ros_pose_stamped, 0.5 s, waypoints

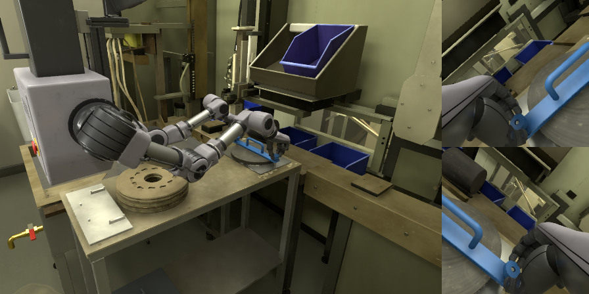R 735 -131 59, 13 1 -99, 99 6 13, 22, tips 14 27 124, 22 66 125, 5 64 125, -12 41 58, -27 38 53. L 737 125 60, 13 0 -99, -98 13 -13, 22, tips 15 -28 124, 22 -66 125, 5 -65 125, -12 -41 58, -27 -38 53. Base. Camera -131 -846 578, 57 72 -41, 79 -61 2
right_pose: {position: {x: 0.7352, y: -0.1309, z: 0.0595}, orientation: {x: 0.685, y: 0.726, z: 0.048, w: 0.047}}
right_gripper: {position: 0.0225}
right_thumb: {thumb_x: 0.0142, thumb_y: 0.0273, thumb_z: 0.1240}
right_index: {index_x: 0.0221, index_y: 0.0658, index_z: 0.1251}
right_middle: {middle_x: 0.0050, middle_y: 0.0638, middle_z: 0.1245}
right_ring: {ring_x: -0.0116, ring_y: 0.0412, ring_z: 0.0576}
right_little: {little_x: -0.0273, little_y: 0.0380, little_z: 0.0528}
left_pose: {position: {x: 0.7367, y: 0.1251, z: 0.0598}, orientation: {x: -0.658, y: 0.750, z: -0.043, w: 0.050}}
left_gripper: {position: 0.0224}
left_thumb: {thumb_x: 0.0155, thumb_y: -0.0283, thumb_z: 0.1241}
left_index: {index_x: 0.0222, index_y: -0.0661, index_z: 0.1251}
left_middle: {middle_x: 0.0050, middle_y: -0.0653, middle_z: 0.1254}
left_ring: {ring_x: -0.0116, ring_y: -0.0410, ring_z: 0.0575}
left_little: {little_x: -0.0273, little_y: -0.0384, little_z: 0.0530}
base: {forward: 0.0000, left: 0.0000, turn_left: 0.000}

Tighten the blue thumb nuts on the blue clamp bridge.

right_pose: {position: {x: 0.7372, y: -0.1312, z: 0.0594}, orientation: {x: 0.909, y: 0.411, z: 0.063, w: 0.027}}
right_gripper: {position: 0.0090}
right_thumb: {thumb_x: 0.0144, thumb_y: 0.0270, thumb_z: 0.1241}
right_index: {index_x: 0.0221, index_y: 0.0661, index_z: 0.1250}
right_middle: {middle_x: 0.0050, middle_y: 0.0634, middle_z: 0.1252}
right_ring: {ring_x: -0.0115, ring_y: 0.0413, ring_z: 0.0565}
right_little: {little_x: -0.0275, little_y: 0.0379, little_z: 0.0528}
left_pose: {position: {x: 0.7368, y: 0.1254, z: 0.0593}, orientation: {x: -0.324, y: 0.944, z: -0.023, w: 0.066}}
left_gripper: {position: 0.0086}
left_thumb: {thumb_x: 0.0155, thumb_y: -0.0292, thumb_z: 0.1241}
left_index: {index_x: 0.0221, index_y: -0.0667, index_z: 0.1251}
left_middle: {middle_x: 0.0050, middle_y: -0.0650, middle_z: 0.1261}
left_ring: {ring_x: -0.0117, ring_y: -0.0409, ring_z: 0.0574}
left_little: {little_x: -0.0275, little_y: -0.0391, little_z: 0.0527}
base: {forward: 0.0001, left: 0.0000, turn_left: 0.000}
